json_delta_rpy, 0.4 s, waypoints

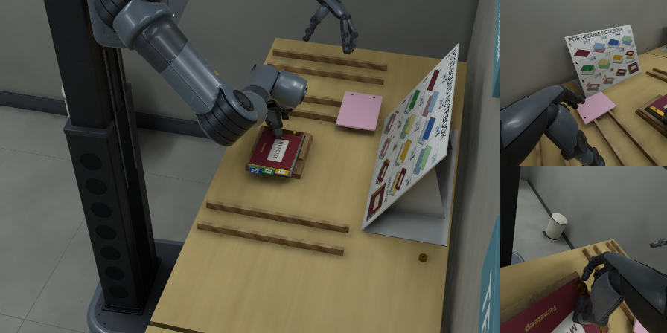R 328 54 44, 2 -1 -100, -36 93 -2, 16, tips 17 24 108, 26 69 109, 6 43 74, -13 41 66. L 436 298 158, -17 -45 -88, -96 27 5, 96, tips 17 12 122, 29 -105 124, 6 -107 125, -18 -107 121. Base. Camera 551 -1443 1288, -14 73 -67, 98 17 -2

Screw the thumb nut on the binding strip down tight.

{"right": {"position": {"x": -4.7, "y": 3.2, "z": 1.9}, "rotation": {"roll": -0.1, "pitch": 0.6, "yaw": 47.8}, "thumb": {"thumb_x": -0.5, "thumb_y": 0.6, "thumb_z": -0.1}, "index": {"index_x": -0.2, "index_y": 0.1, "index_z": 0.0}, "middle": {"middle_x": 0.0, "middle_y": 0.2, "middle_z": -0.3}, "ring": {"ring_x": -0.2, "ring_y": 0.0, "ring_z": -0.5}}, "left": {"position": {"x": 0.0, "y": 0.3, "z": -0.1}, "rotation": {"roll": 0.3, "pitch": 0.0, "yaw": 0.0}, "thumb": {"thumb_x": -0.2, "thumb_y": 0.7, "thumb_z": 0.2}, "index": {"index_x": -0.4, "index_y": 0.2, "index_z": 0.2}, "middle": {"middle_x": 0.0, "middle_y": -0.8, "middle_z": -0.4}, "ring": {"ring_x": 0.1, "ring_y": -0.1, "ring_z": 0.6}}}
